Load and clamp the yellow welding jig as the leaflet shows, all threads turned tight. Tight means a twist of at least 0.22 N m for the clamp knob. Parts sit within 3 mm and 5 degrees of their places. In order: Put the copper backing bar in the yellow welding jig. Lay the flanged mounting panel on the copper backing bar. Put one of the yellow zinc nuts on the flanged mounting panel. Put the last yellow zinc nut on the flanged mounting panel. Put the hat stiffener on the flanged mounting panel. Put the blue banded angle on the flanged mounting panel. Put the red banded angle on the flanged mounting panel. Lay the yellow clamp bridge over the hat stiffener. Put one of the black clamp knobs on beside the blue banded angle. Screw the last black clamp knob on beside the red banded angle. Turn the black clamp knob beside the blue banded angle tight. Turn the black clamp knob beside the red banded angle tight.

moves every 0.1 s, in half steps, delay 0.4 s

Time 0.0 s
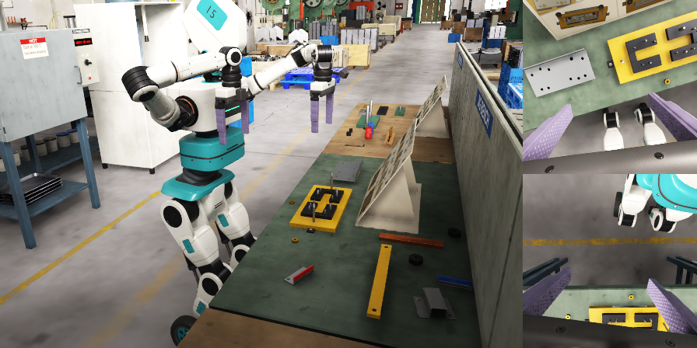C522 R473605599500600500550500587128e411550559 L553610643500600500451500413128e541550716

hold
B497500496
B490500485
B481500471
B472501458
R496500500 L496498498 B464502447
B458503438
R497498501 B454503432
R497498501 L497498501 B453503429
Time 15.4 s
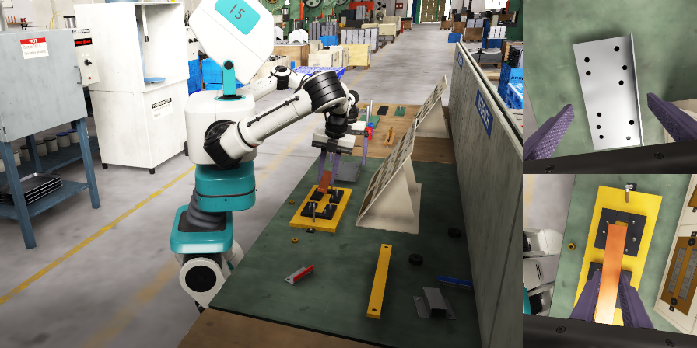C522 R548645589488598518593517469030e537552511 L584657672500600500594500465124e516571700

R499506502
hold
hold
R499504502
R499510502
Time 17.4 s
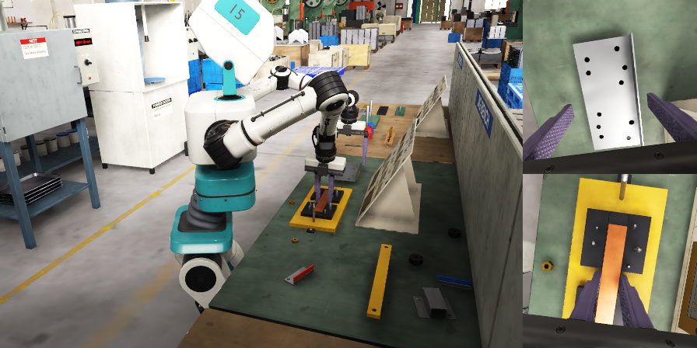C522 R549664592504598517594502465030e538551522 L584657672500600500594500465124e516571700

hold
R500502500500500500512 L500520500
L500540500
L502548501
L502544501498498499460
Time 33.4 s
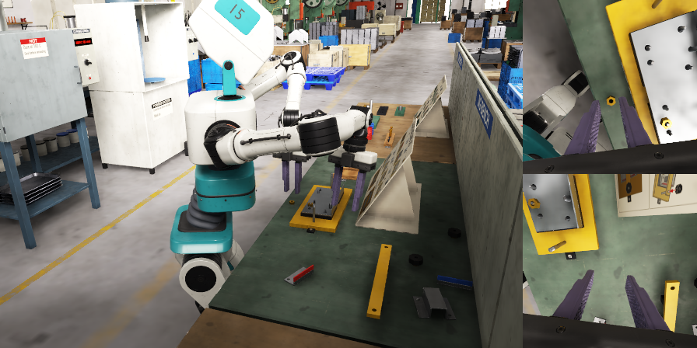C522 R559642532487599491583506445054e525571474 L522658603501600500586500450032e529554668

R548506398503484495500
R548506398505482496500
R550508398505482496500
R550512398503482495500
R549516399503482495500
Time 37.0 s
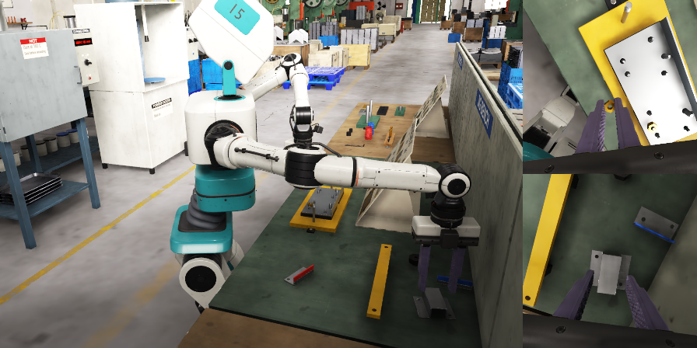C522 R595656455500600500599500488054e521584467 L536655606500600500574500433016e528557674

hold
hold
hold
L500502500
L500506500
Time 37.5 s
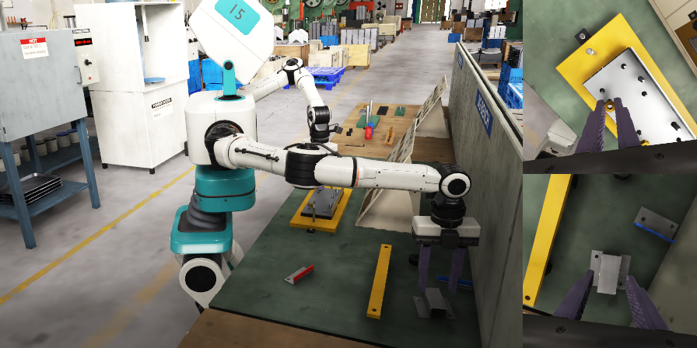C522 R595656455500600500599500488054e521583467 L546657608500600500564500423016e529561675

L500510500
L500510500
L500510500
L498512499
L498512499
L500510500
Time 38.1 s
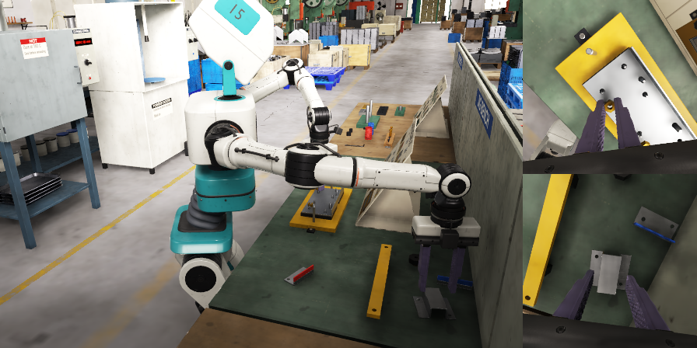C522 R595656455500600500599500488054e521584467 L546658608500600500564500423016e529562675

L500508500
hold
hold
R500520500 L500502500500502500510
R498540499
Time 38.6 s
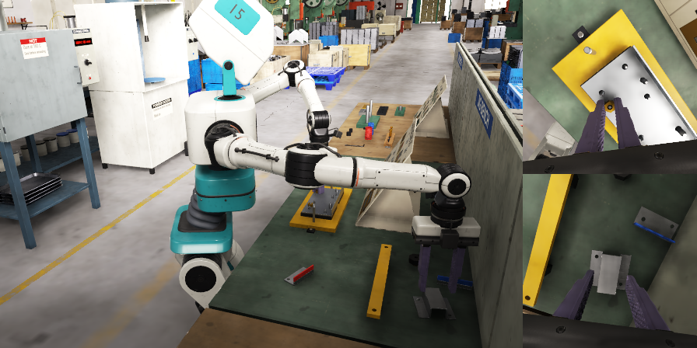C522 R595656455500600500599500488054e521583467 L546661608500600500564500423016e530563675

R498548499 L500502500500500500500
R498542499500500500460
R499526502500500500460
R500510500501500498460
R500502500501500498460
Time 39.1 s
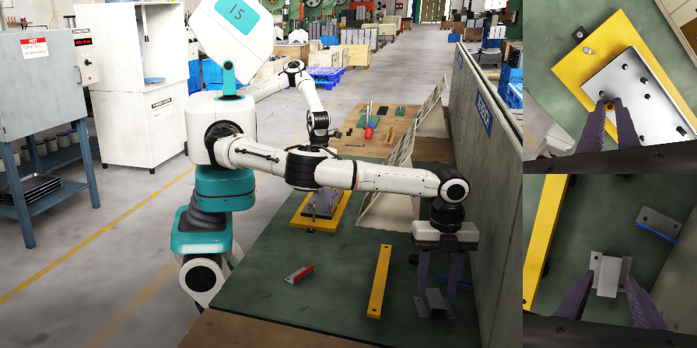C522 R594662455500600500599500488054e521586467 L546661608500600500564500423016e530563675

R500500500500500500490
R500500500500500500490
R500500500500500500490
hold
hold
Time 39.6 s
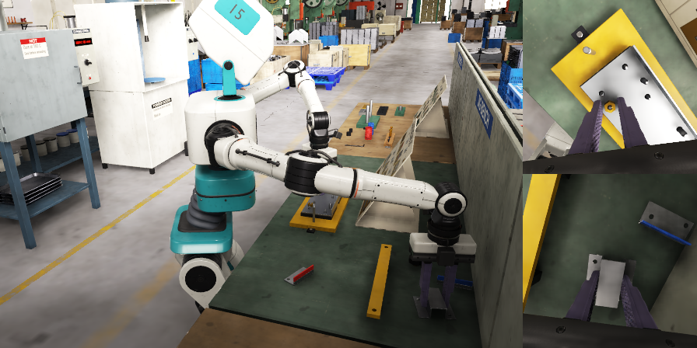C522 R594667455500600500599500488036e521588467 L546661608500600500564500423026e530563675

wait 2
R500492500 L500486500
R499480502 L500472504
R492464511500498500500 L499462518
R481454526500492500500 L497460535
R470448547500484500500 L496464562e461482556
R457450568500476500500 L493468585e447486574
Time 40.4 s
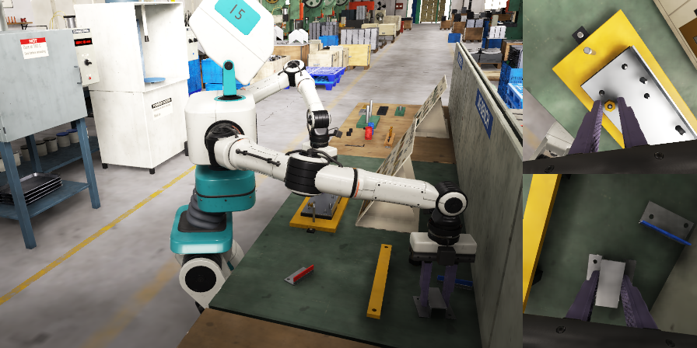C522 R594665455500600500599500487036e521587467 L546658608500600500564500423026e529562676

R451456583502472501500 L493474598
R449462591502472501500 L493478605
R449468595501472503500e476484489 L494484608
R450470598501472503500 L494486608e421516571
R452474599502472501500 L494488608
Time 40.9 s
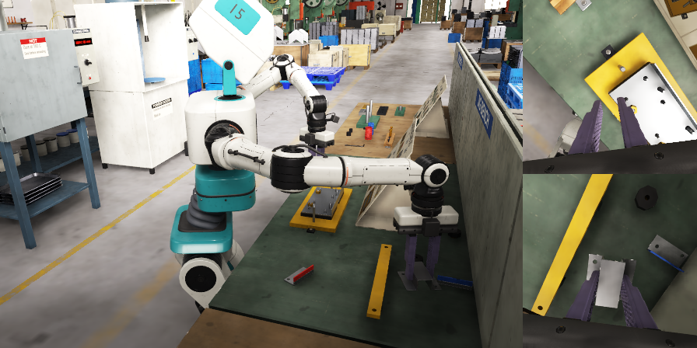C522 R585653470501600499600499505036e510582460 L545649627500600499564499423026e517559693

R453478600504472502500 L494488608
R455480601503472504500 L495492611
R459480605501472503500 L496492609
R461484606500472500500 L495494602
R461488606502472501500 L496496591
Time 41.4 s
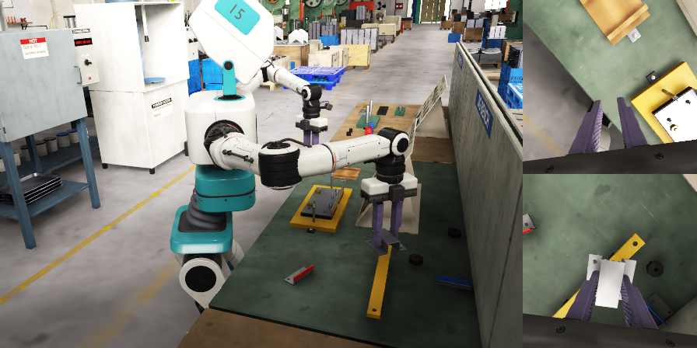C522 R572645497501600500595499531036e507579458 L543645657500600499564499423026e495566714

R464490605502472501500e545476538 L496498571
R466490606502472501500e549472544 L498498551
R468492606502472501500e554472556 L499498527
R469496608502472501500
R474498608502470501500
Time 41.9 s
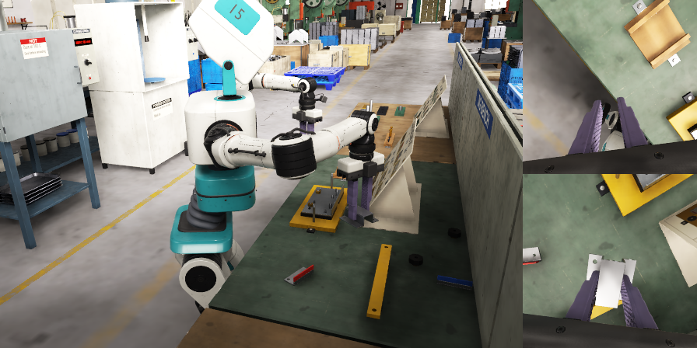C522 R561641526500600499583500556036e517574466 L542643682500600499564499423026e478577722

R475502609502470501500
R478506609502472501500
R480510609500472500500e548490592
R483516609501470498500e543496598
R484524605503470499500e535504596
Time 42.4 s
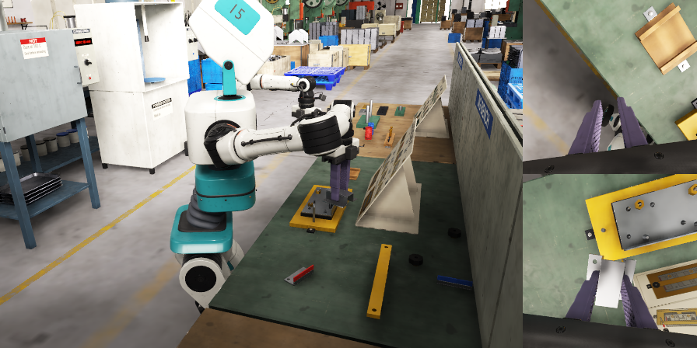C522 R553640556500600499564501577036e533568484 L542643685500600500564500423026e477578722

R489534592502474501500
R495544572502478501500 L500500500
R498544546503486499500
R499538522
R501522507
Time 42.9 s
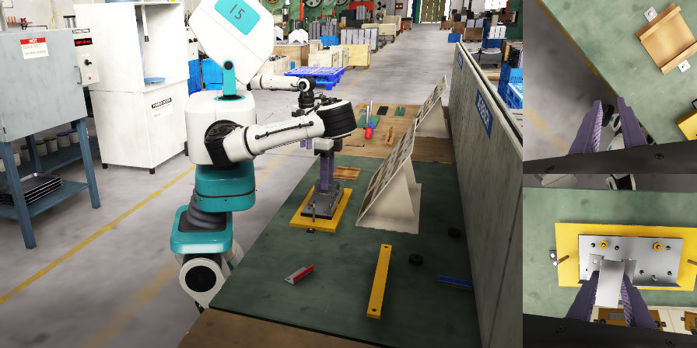C522 R549647585499600499541501591036e545569512 L542643685500600500564500423026e477578722

hold
R501500498
hold
hold
R500502500
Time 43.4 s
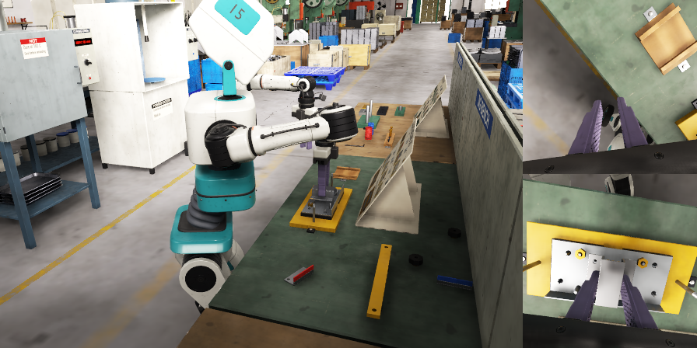C522 R548655592500600500535500594036e547573518 L542643685500600500564500423026e477578722

R498508499
R497510501
R499510502
R500510500
R500510500
R500508500
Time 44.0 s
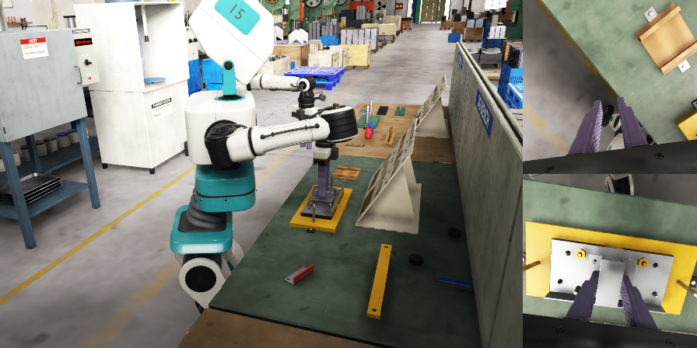C522 R548656592500600500535500594036e547574518 L542643686500600500564500423026e477578722

R500506500
hold
hold
R500502500500500500510
hold
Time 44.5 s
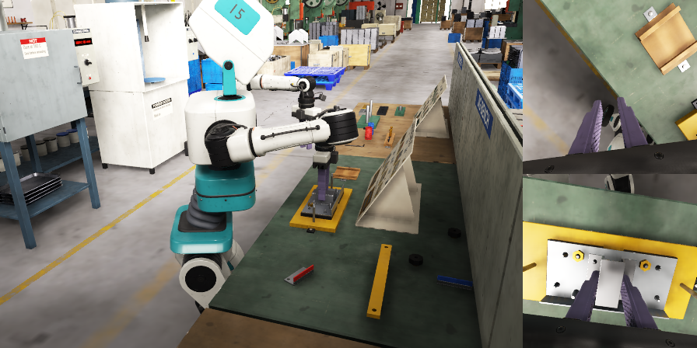C522 R548659592500600500535500594036e547576519 L542643685500600500564500423026e477578722

hold
hold
hold
hold
R500494500
R500482500
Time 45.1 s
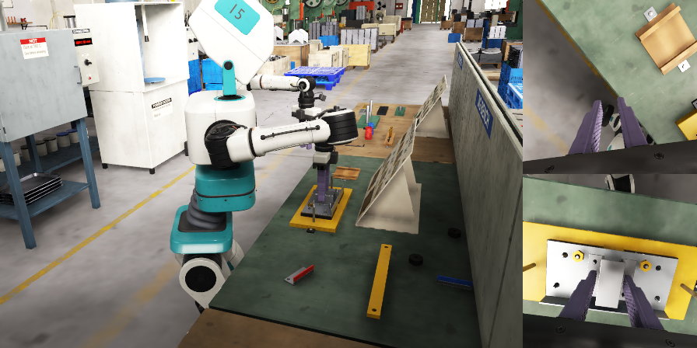C522 R548659592500600500535500594046e547576519 L542643686500600500564500423026e477578722

R501466498
R500452500
R503440495
R511430476
R521430452498500499476
R533444427499500497500e477472433
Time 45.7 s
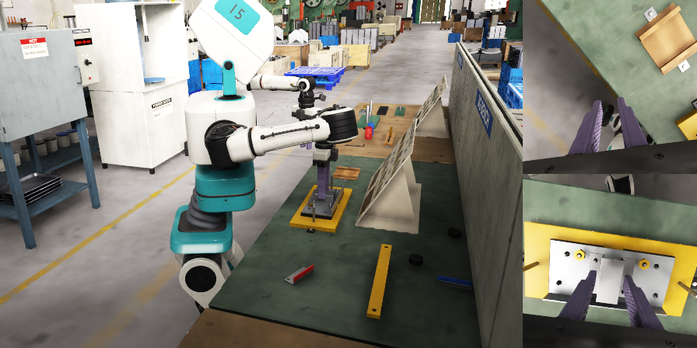C522 R548654592500600500535500594046e546572518 L542643685500600500564500423026e477578722

R540462408497500496500
R542476400497502496500
R546486398497502496500
R546494398497502496500
R544498397496502495500e463508430
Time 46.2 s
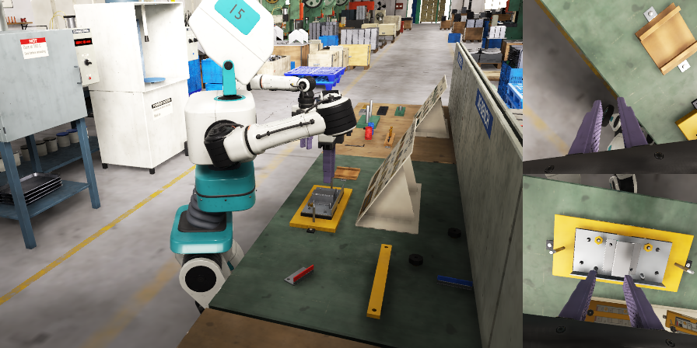C522 R553638582501600500535500594046e543566507 L542643686500600500564500423026e477578722

R546500398e460508435
R547500396497500496500
R547500396497502494500
R546500398497502494500
R546500398496502495500
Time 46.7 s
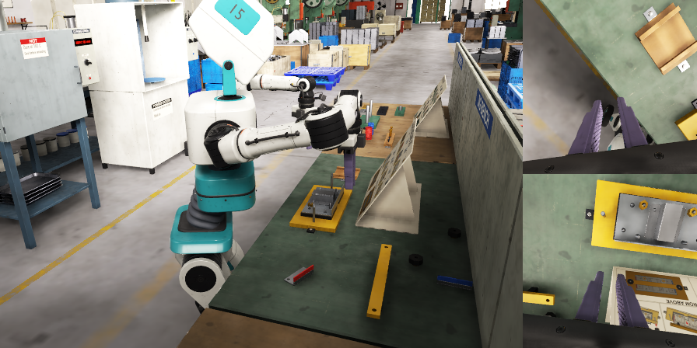C522 R566634550505600498537500593022e531568481 L542643685500600500564500423026e477578722

R547500396496502495500
R546500398e469506472
R546502398498500495500
R551506400497502494500
R554518404496502495500
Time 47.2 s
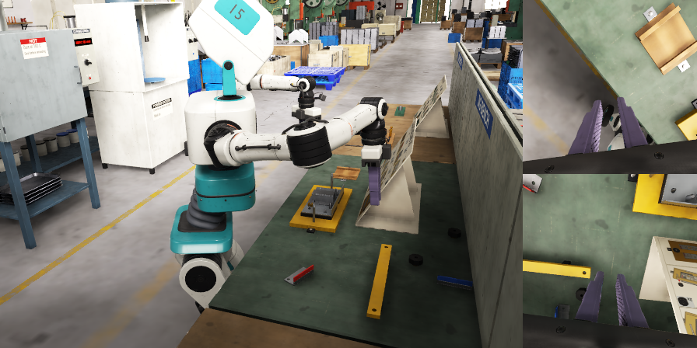C522 R577634524509600497537500593022e522573470 L542643685500600500564500423026e477578722

R560528410497502496500
R565538417498502495500
R568544423
R566552436497500496500
R563560459497500496500
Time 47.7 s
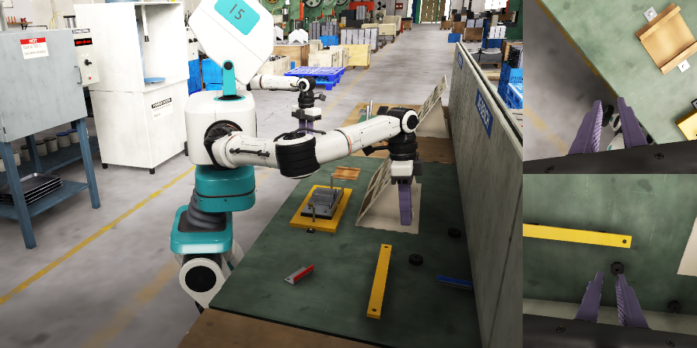C522 R592637493513599495538500592022e517577465 L542643686500600500564500423026e477578722

R554560479
R544550490
R530532495
R513514500
hold
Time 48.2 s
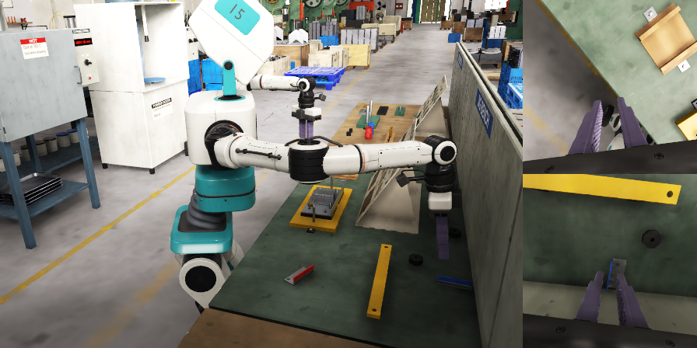C522 R609651476515599494539500592022e526583472 L542643685500600500564500423026e477578722

hold
hold
R500520500
R500540500
R500548500
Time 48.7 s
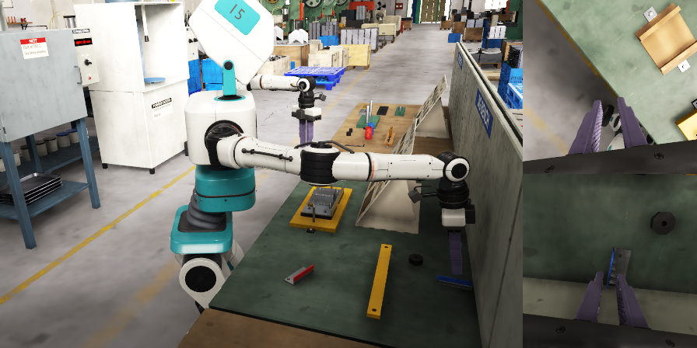C522 R614657474515599494539500592022e529585475 L542643685500600500564500423026e477578722

R500542500498500499478
R500526500
R500510500500500500500
R500502500
hold
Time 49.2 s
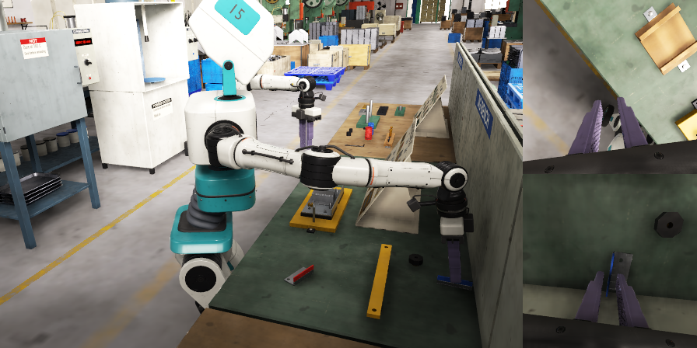C522 R614665474515599493539500592022e530589475 L542643685500600500564500423026e477578722

hold
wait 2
R500492500e500488500 Le500500500
R499480502
R494460506
R485442510500506500500
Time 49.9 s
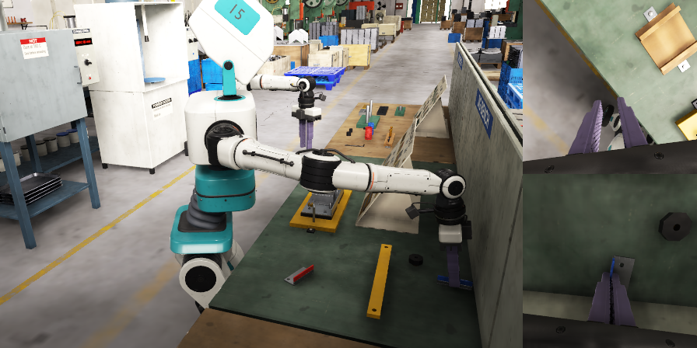C522 R614667474516598493539500592002e530590475 L542643686500600500564500423026e477578722

R467432523500524500500
R450430542502540501500
R436436556502552501500
R427444568502558501500
R425456576501562503500
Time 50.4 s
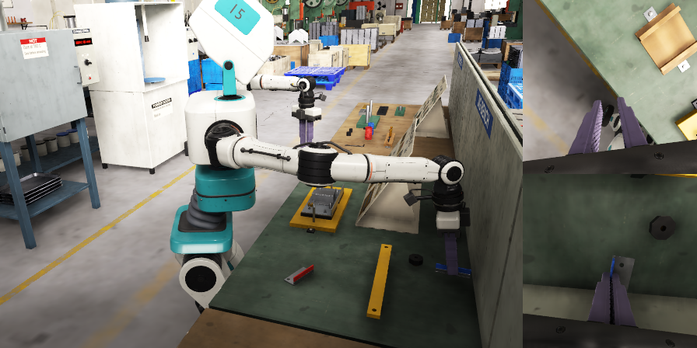C522 R611656477516598491547500589002e526583472 L542643685500600500564500423026e477578722

R427462581501562503500
R428470588501562503500
R430474592502564501500e513474518
R433480596502564501500
R435484599501564503500
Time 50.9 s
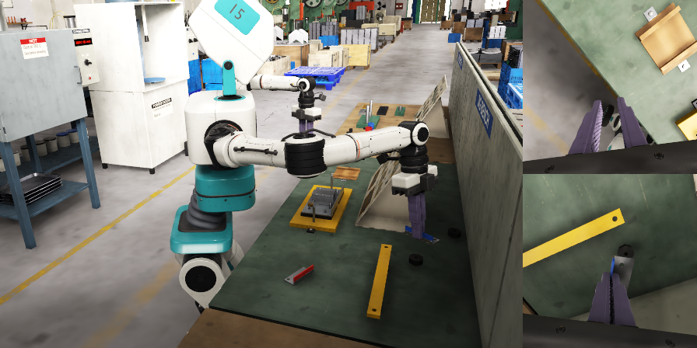C522 R592641496509598485586500551002e521576468 L542643685500600500564500423026e477578722

R442486603501566503500
R446490605502566501500
R449494609502564501500e534476555
R452496610502564501500
R458498612502564501500
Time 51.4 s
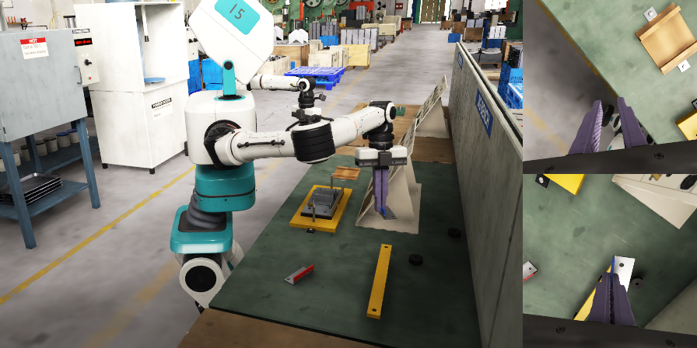C522 R576636520500598482600500499002e525571474 L542643685500600500564500423026e477578722

R462502613502564501500
R466506614500566500500
R472508616501566498500e525486579
R476512617503564499500e521488579
R481514615503564499500
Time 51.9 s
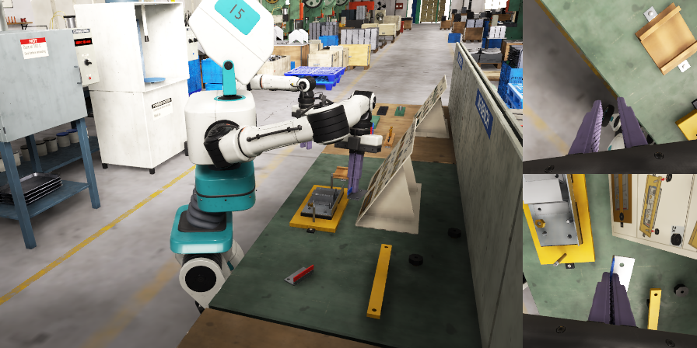C522 R562635553489598486577500436002e538565495 L542643685500600500564500423026e477578722

R488520616502564501500
R494524617500564500500
R498530614501564498500
R502538610501564498500
R508546595501558498500
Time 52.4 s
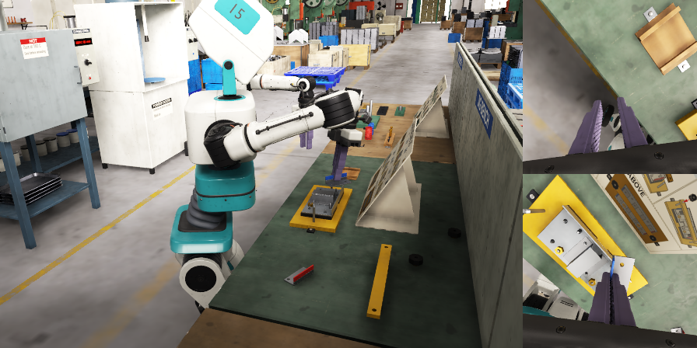C522 R556638586483598495525500403002e544564518 L542643685500600500564500423026e477578722

R510550578501548498500
R509548550504528497500
R507542524502510496500
R505524507501502498500
hold
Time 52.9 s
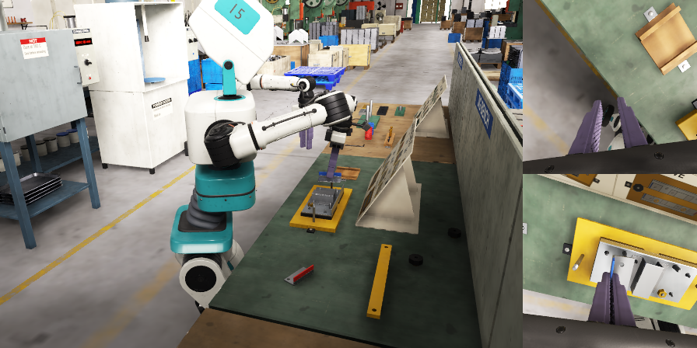C522 R556648612482598504474499404002e545568537 L542643686500600500564500423026e477578722

R503500499
hold
hold
R501504498
R501508498
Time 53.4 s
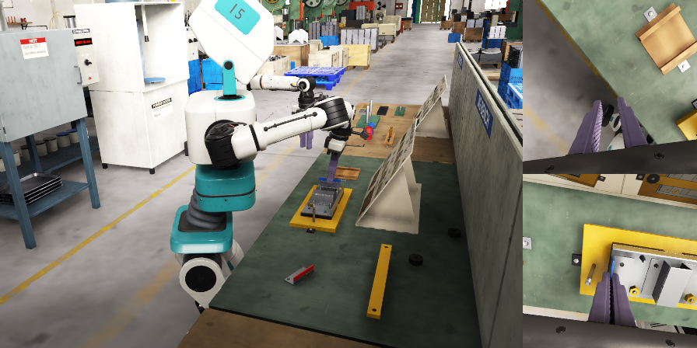C522 R557655617484599506465500406002e545573543 L542643685500600500564500423026e477578722

R500510500
R500510500
R500512500
R500512500
R500510500
R500506500
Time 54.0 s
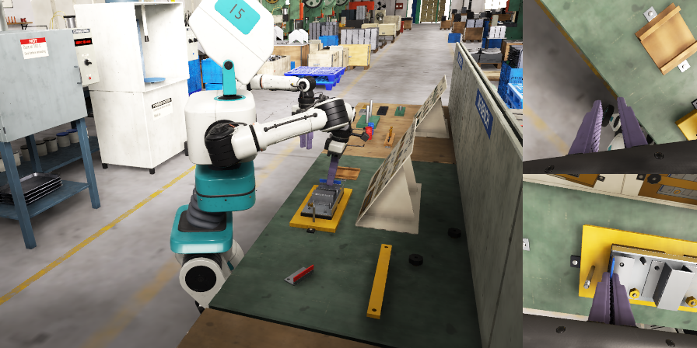C522 R557658617484599506465500406002e546574543 L542643686500600500564500423026e477578722

hold
hold
R500502500500500500511
hold
hold
hold
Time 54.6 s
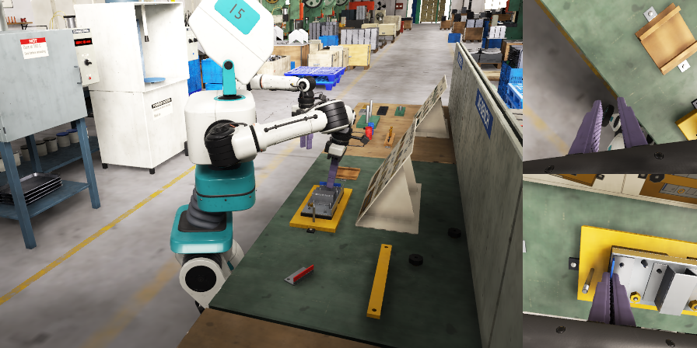C522 R558660617484598506465500406002e546575543 L542643685500600500564500423026e477578722

R500494500
R500482500
R500466500
R500450500
R499432497
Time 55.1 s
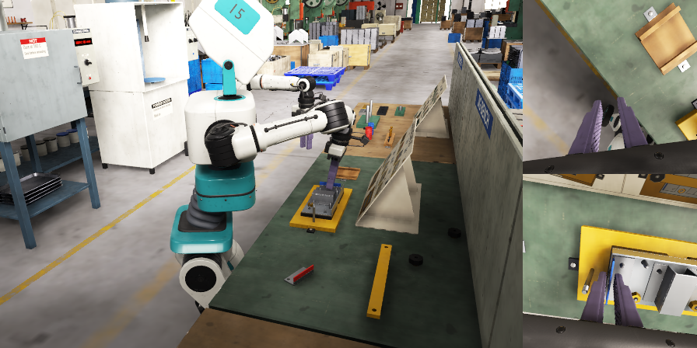C522 R557660617484598506465500406013e546575543 L542643685500600500564500423026e477578722

R496416486500498500500
R490422463500492500509
R479458425499484502500
R472492396499480502500e499476404
R470508386500476500500
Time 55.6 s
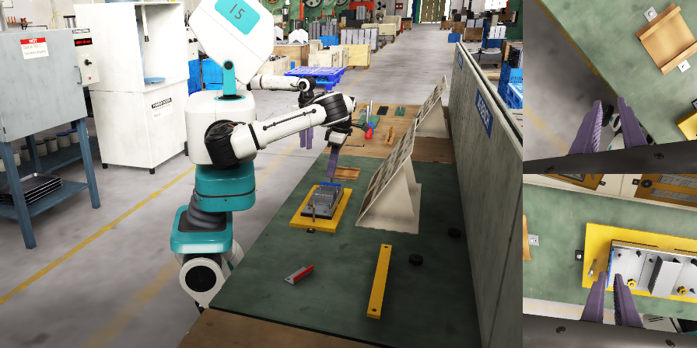C522 R557644616484599506466500406013e544567541 L542643686500600500564500423026e477578722

R469514384499472502500
R468516383499470502500
R469516384497468501500
R469516384497466501500
R469516384499466502500
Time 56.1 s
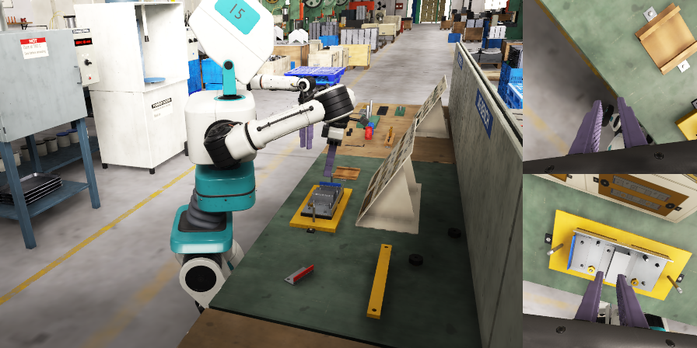C522 R550640589483599503485501401022e543561515 L542643685500600500564500423026e477578722

R468516383499464502500
R468516383497464501500e447516408
R470514382497464501500e438518412
R471514385497464501500
R469516384497466501500
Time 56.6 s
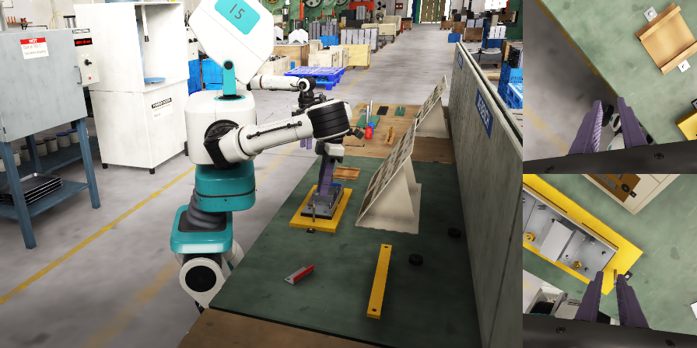C522 R541643557484599498517501402022e533565486 L542643685500600500564500423026e477578722

R470516382497468501500
R470514382499468502500
R469514384499470502500
R469516384497472501500
R470516386497476501500
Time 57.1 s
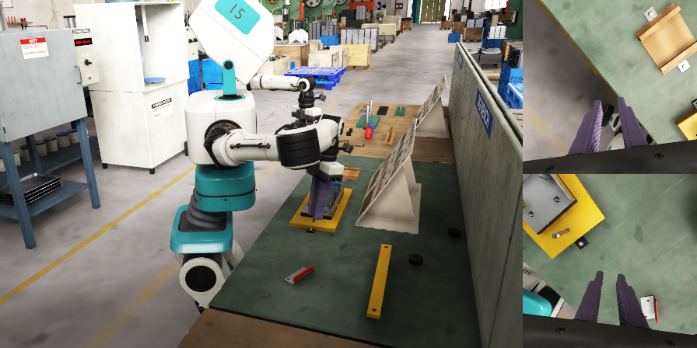C522 R532647525486599493548500412022e511574462 L542643685500600500564500423026e477578722

R473518397496480503500
R479524416496484503500
R488532446496490500500e448534499
R494530474
R498516490
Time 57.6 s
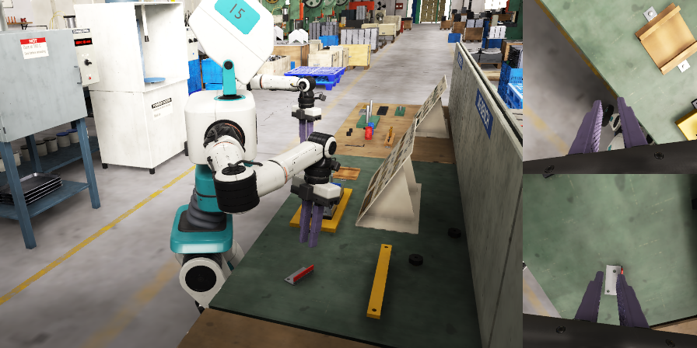C522 R524651497487599490567501425022e484588450 L542643685500600500564500423026e477578722

hold
hold
R498520499500500500500
R498538499
R497544501
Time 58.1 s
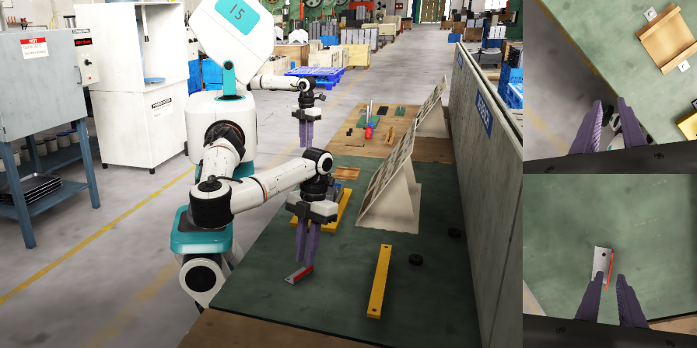C522 R522657487488598488571500430022e471596449 L542643686500600500564500423026e477578722

R499542502500500500478
R500528500
hold
R500502500
hold
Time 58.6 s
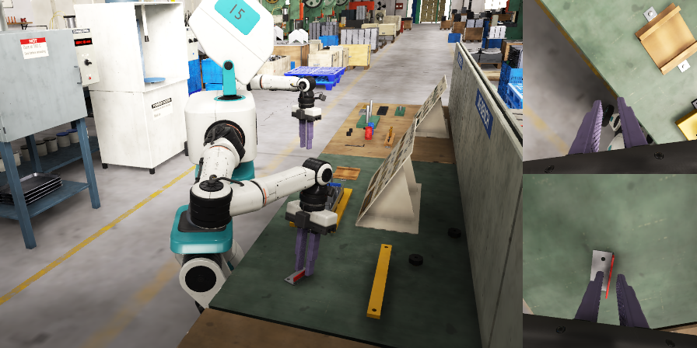C522 R521665487487598488571500430022e470595449 L542643685500600500564500423026e477578722

hold
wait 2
R500492500
R499480502
R502462505500502500500
R510446510500504500500
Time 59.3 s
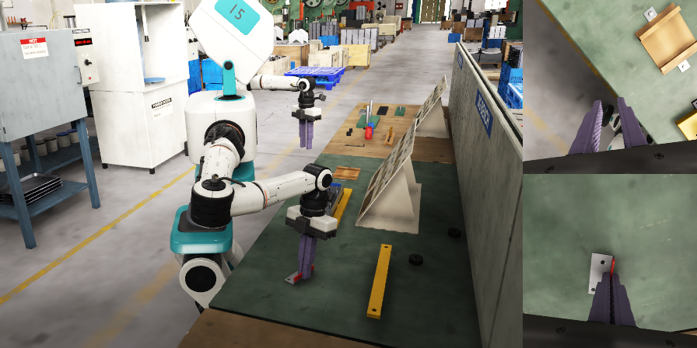C522 R521667487487598487571500430002e471595449 L542643686500600500564500423026e477578722

R519432524500512500500
R528424540500522500500
R533422556499528502500
R538426568499532502500
R538434577500534500500e586434526
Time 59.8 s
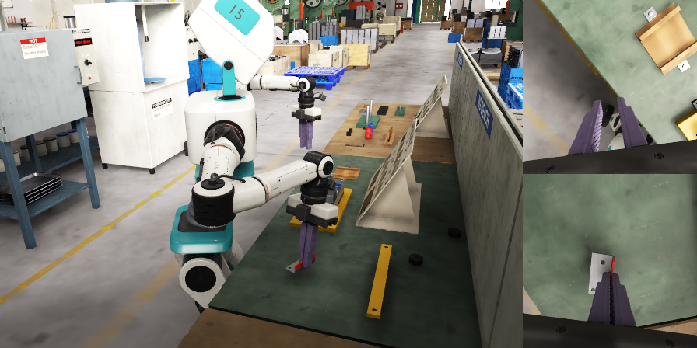C522 R523658489488599488569500428002e472594449 L542643685500600500564500423026e477578722

R537442583503534499500
R533448590503536499500
R530456596500538500500
R526464600500540500500e568444555
R521474604503542499500e559448559
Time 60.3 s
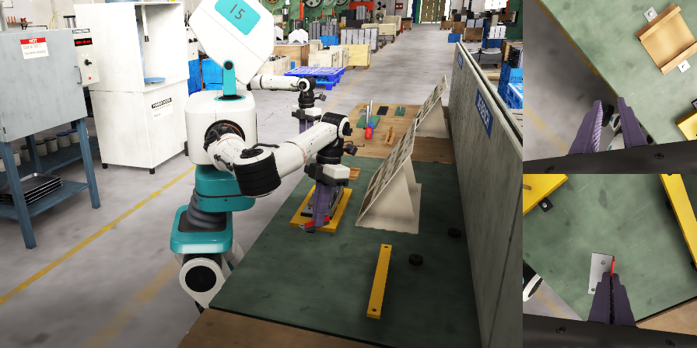C522 R534636509484598492542500409002e499577455 L542643685500600500564500423026e477578722

R515486608503542499500
R510500608501542498500
R504518607501542498500
R498536601503540499500
R494560588503536499500e542496557
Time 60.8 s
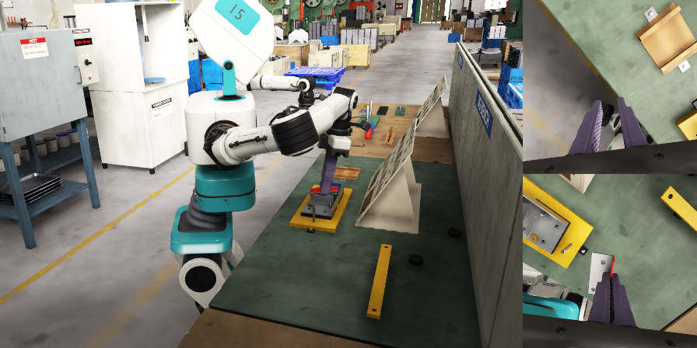C522 R540627537482598499505500400002e518562471 L542643685500600500564500423026e477578722

R492578570503530499500e538508548
R493584546503520499500e531520535
R495582527503512499500
R496568512
R498550504
